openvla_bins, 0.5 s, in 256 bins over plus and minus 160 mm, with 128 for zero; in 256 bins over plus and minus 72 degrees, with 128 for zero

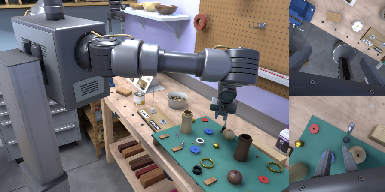R 369 102 1063, 14 62 77, 94 16 -30, 26. L -172 -395 1339, -1 89 45, 72 32 -61, 110. Base. Camera 725, 1 -89 -45

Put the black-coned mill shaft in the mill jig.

138 137 123 128 145 137 61 128 128 128 128 128 128 255 128 128 128
